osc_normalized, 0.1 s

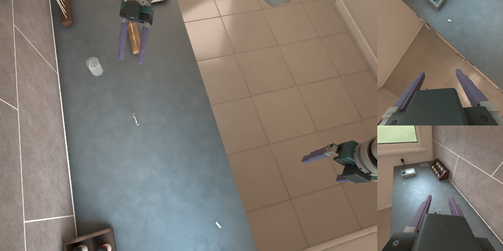R 372 -286 359, 81 27 -52, 30 -95 -3, 44. L 397 295 386, 0 0 -100, 0 -100 0, 80. Camera 647 17 931, -30 -10 -95, -50 86 7

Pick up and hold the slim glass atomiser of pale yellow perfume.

[0.046, -0.001, 0.010, 0.018, -0.078, 0.019, -0.10, 0.000, 0.000, 0.000, 0.000, 0.000, 0.000, -1.00]
